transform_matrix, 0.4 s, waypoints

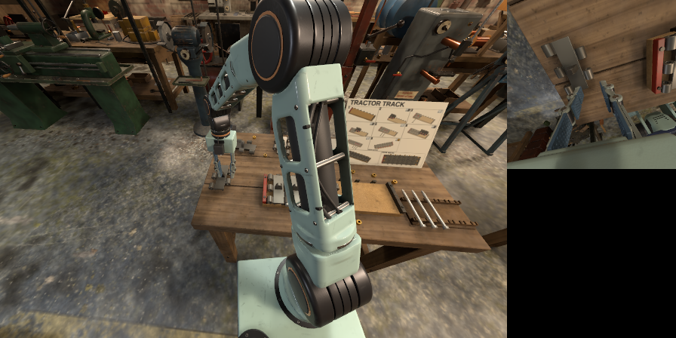R 440 209 94, -14 2 -99, -19 -98 0, 40. Base. Camera -3 129 641, 64 -5 -77, -8 -100 0
matrix: 0.971 -0.193 -0.140 0.440 -0.191 -0.981 0.024 0.209 -0.142 0.003 -0.990 0.094; gripper: 0.040
base: 0.000 0.000 0.000

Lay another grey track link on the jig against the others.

matrix: 0.971 -0.233 -0.060 0.580 -0.232 -0.973 0.017 0.164 -0.062 -0.003 -0.998 0.098
